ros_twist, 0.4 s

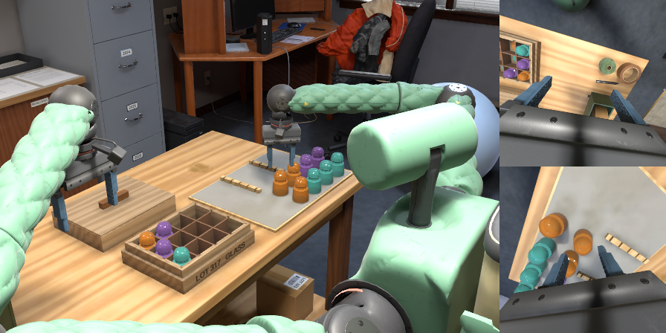R 661 -489 115, 0 0 -100, 73 68 0, 56. L 610 276 326, 0 0 -100, 0 100 0, 110. Base. Camera -214 875 883, 53 -73 -43, -81 -58 -2

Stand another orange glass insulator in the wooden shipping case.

right_twist: {linear: {x: 0.000, y: 0.002, z: -0.023}, angular: {x: 0.00, y: 0.00, z: 0.00}}
right_gripper: {position: 0.056}
left_twist: {linear: {x: 0.000, y: 0.000, z: 0.000}, angular: {x: 0.00, y: 0.00, z: 0.00}}
left_gripper: {position: 0.110}
cmd_vel: {linear: {x: 0.000, y: 0.000}, angular: {z: 0.000}}
